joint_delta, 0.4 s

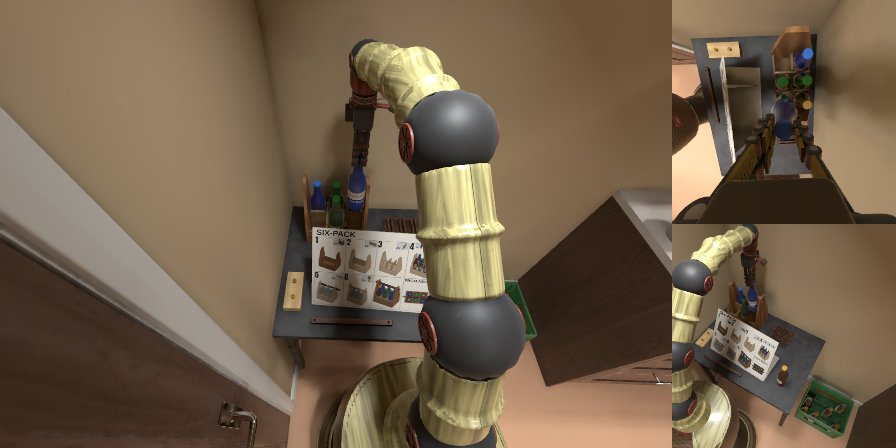R joints 2 26 16 65 0 73 -80, 727 -17 1188, 0 0 -100, 98 -20 0, 29. Torso joints 280. Base. Camera 55 177 1764, 59 -11 -80, -18 -98 0

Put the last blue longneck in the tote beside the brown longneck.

R501510532526500437499471 B500500500
